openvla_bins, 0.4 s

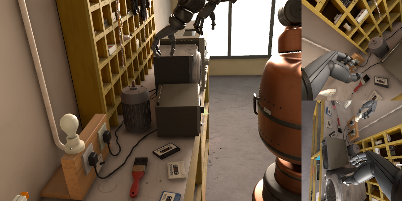R 250 -312 1371, 18 78 60, -86 42 -29, 52, tips 13 8 105, 18 72 106, 3 73 105, -10 74 102. L 55 -176 1157, 10 88 46, 98 0 -20, 33, tips 13 -17 104, 18 -62 105, 3 -62 105, -10 -62 102. Camera 1558, -9 -90 -42

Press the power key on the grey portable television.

128 187 127 135 77 98 169 128 128 128 128 128 128 128 128 128 128 128 128 119 152 151 137 147 136 66 129 118 126 128 133 127 128 131 127 128 128 128
